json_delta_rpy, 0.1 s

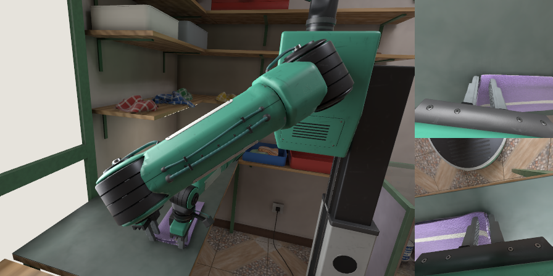R 385 153 816, 6 -16 -99, -3 99 -16, 19. L 494 157 817, -24 -17 -96, 3 -99 16, 20. Base. Camera 128 764 1387, 28 -92 -28, -95 -31 5

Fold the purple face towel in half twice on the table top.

{"right": {"position": {"x": -0.2, "y": -0.7, "z": -0.4}, "rotation": {"roll": -0.2, "pitch": 0.0, "yaw": -0.2}, "grip": 0.15}, "left": {"position": {"x": 0.0, "y": -0.7, "z": 0.0}, "rotation": {"roll": -1.5, "pitch": -0.1, "yaw": 0.0}, "grip": 0.14}}
